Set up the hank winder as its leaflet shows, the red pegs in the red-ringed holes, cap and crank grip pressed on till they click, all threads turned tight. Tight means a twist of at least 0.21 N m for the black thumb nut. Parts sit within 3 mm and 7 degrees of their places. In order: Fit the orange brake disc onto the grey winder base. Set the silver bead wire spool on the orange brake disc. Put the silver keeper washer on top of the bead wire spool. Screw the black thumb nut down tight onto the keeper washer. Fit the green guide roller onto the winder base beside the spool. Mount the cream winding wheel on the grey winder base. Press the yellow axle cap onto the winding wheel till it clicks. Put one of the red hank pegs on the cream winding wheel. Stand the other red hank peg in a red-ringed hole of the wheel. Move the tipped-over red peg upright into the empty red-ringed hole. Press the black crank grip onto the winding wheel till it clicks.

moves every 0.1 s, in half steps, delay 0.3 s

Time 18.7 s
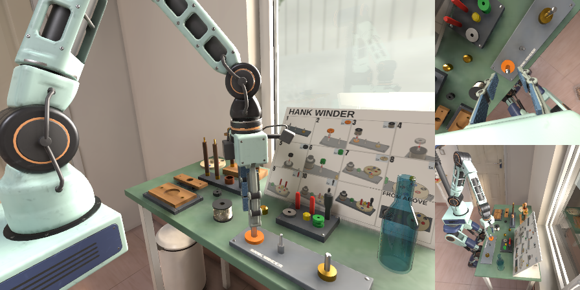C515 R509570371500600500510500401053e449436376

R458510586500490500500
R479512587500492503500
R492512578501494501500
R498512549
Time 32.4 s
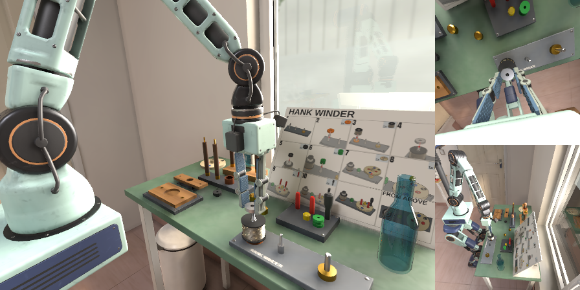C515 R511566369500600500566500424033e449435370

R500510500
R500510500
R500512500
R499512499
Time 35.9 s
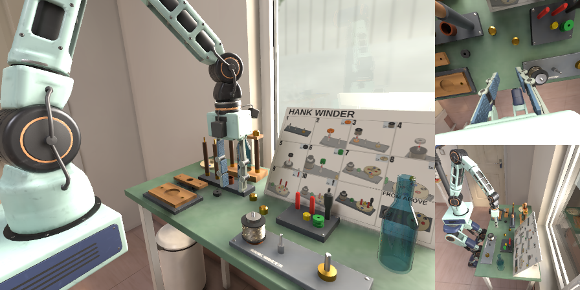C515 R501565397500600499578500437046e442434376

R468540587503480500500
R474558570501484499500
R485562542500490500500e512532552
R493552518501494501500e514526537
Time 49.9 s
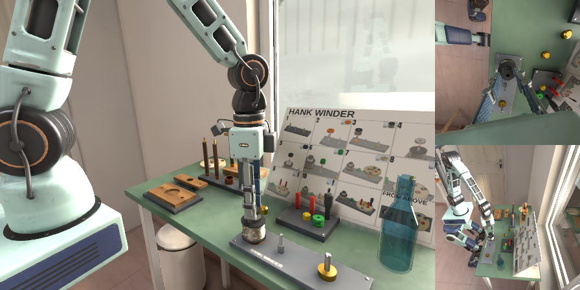C515 R511568369500600500534500594031e453434358

R499502499500584500500
R499502499500608500500
R499502499500614500500
R499502499501614501500
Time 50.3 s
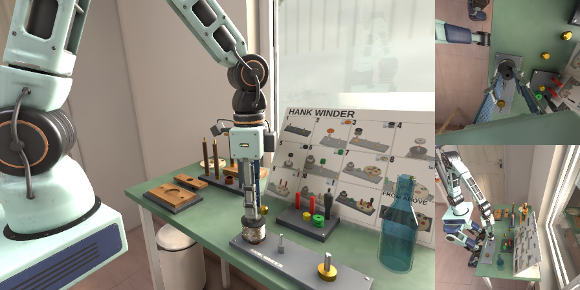C515 R511568370500600500542500591029e453434358

R500502497501614501500
R500502497500612500500
R499502499499612501500e494504528
R500502497499614501500
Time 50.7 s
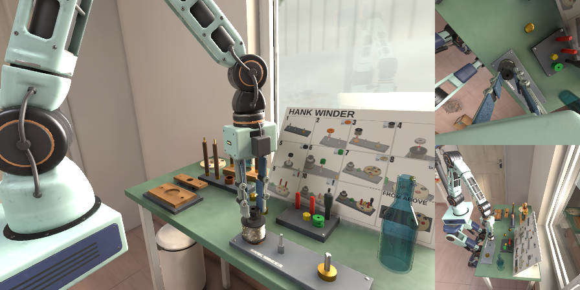C515 R511568369500600500595500531029e452434362

R500502497499612501500
R500502497500612500500
R500502497500614500500
R500502497500612500500
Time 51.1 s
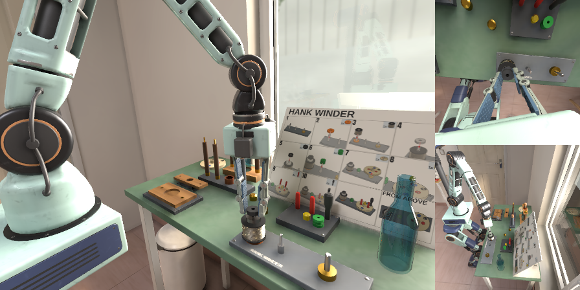C515 R511568370500600500586500449029e451435367

R500502497501614501500e495510535
R500502497501614501500
R500502497499612501500
R501502496499614501500
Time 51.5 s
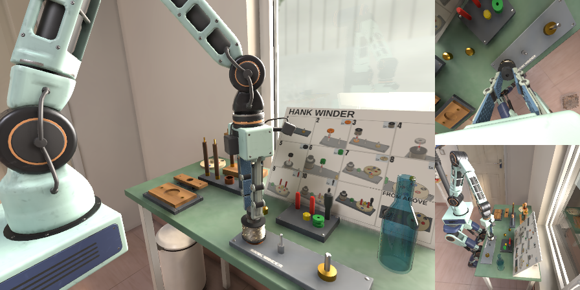C515 R511568370500600500519500402029e450436372

R501502496500612500500
R500502494497612500500
R500502494497614500500
R500504494499614501500e494524554
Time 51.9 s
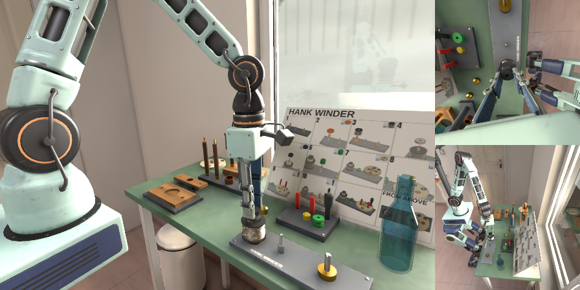C515 R511568370500600501438500421029e449438379

R500504494499612501500
R500504494497612500500
R500504494497614500500
R499504493499614501500
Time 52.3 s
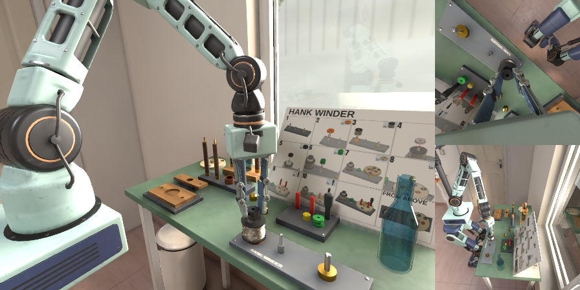C515 R511568370500600501400500494029e448442388

R497504494499610501500
R499504496497574500500e497532545
R499504496497530500500
hold
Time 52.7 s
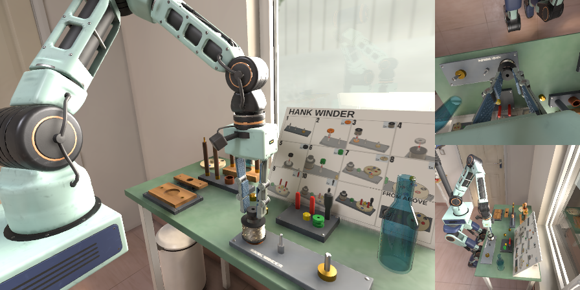C515 R511568370500600501429499571029e446448399

hold
R500500500500500500500
hold
hold
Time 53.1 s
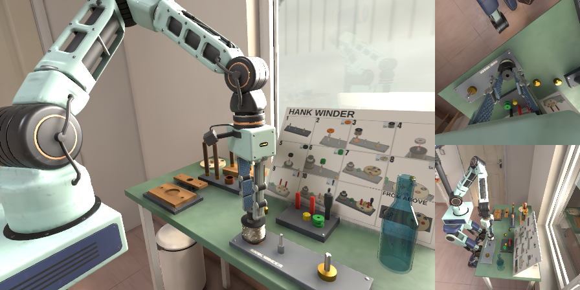C515 R511568370500600501457499590029e446452404

hold
R500500500500498500510
hold
hold
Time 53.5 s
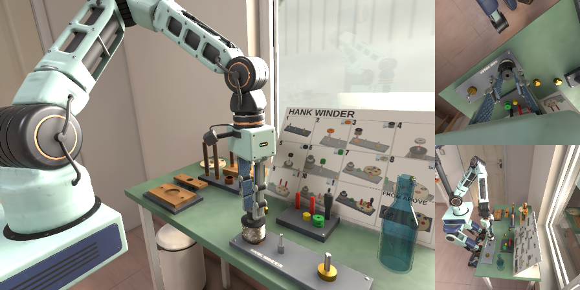C515 R511568370500600501458499591029e446452404

R500500500
R500500500499490501500
R500502497497448500500
R499502496497408500500
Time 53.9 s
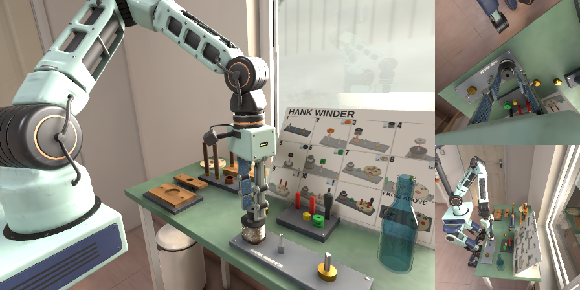C515 R511568370500600501457499590039e446452404

R499500496500390500500
R501500499500388500500
R501500501500388500500
R501500501500390500500
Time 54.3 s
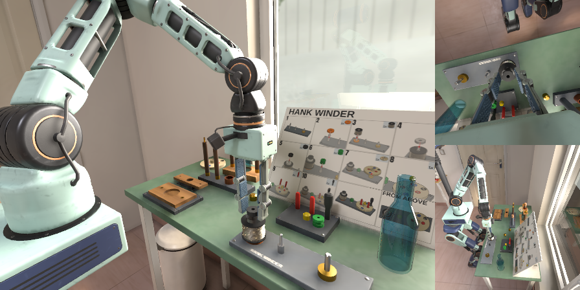C515 R511569369500600499421500561039e446448400

R500498500500386500500
R500498500500386500500
R500500500500388500500
R500500500500390500500e506488466
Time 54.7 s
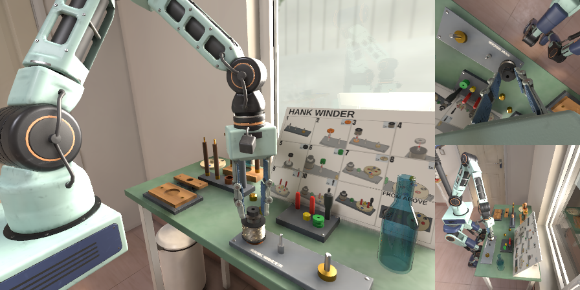C515 R511569369500600500402500481039e448442389

R500500500500388500500
R500500500500388500500
R500500500500388500500
R500498500500386500500
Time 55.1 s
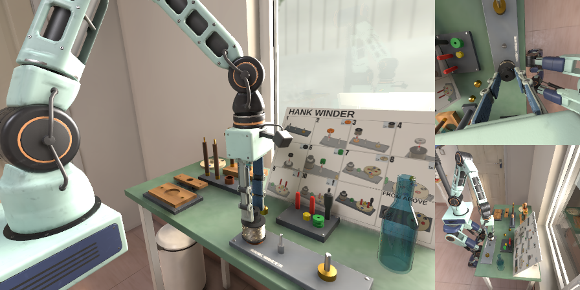C515 R511569369500600500450500414039e449438379

R500500500500388500500
R500500500500388500500
R500500500500390500500
R500500500500388500500
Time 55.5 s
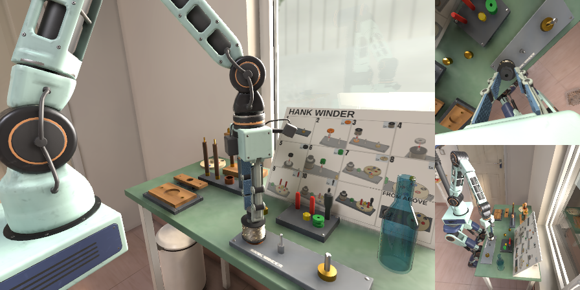C515 R511569369500600500533500405039e451436372

R500500500500388500500
R500500500499388499500
R500498500499388499500e502498487
R499500501500390500500
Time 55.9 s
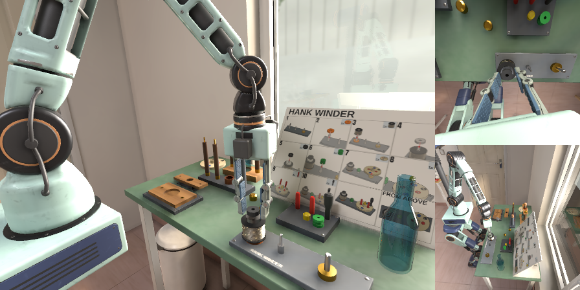C515 R511569369500600500592500461039e452435366

R500500503500386500500
R501500499500388500500
R500500500500386500500
R500500500500400500486
